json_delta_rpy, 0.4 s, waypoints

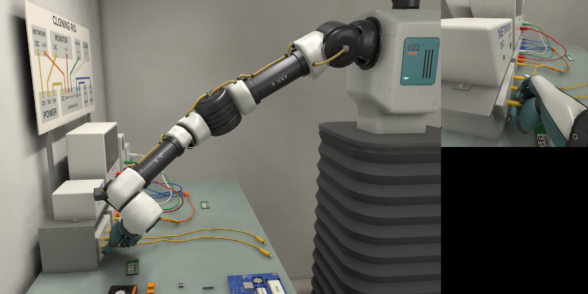R 23 -765 26, -11 -58 -81, -99 12 5, 8, tips 18 31 106, 18 64 108, 6 43 74, -10 40 66, -21 39 59. Base. Camera 879 -542 470, -97 8 -21, 8 100 0

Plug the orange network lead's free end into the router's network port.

{"arm": {"position": {"x": 13.0, "y": 84.0, "z": 32.0}, "rotation": {"roll": 3.9, "pitch": -1.7, "yaw": 0.9}, "thumb": {"thumb_x": 0.1, "thumb_y": -0.1, "thumb_z": 0.0}, "index": {"index_x": -0.3, "index_y": 0.1, "index_z": -0.2}, "middle": {"middle_x": 0.0, "middle_y": 0.0, "middle_z": -0.5}, "ring": {"ring_x": -0.1, "ring_y": 0.2, "ring_z": 0.2}, "little": {"little_x": -0.4, "little_y": -0.1, "little_z": -0.8}}, "base": {"forward": 0.0, "left": -0.1, "turn_left": 0.0}}
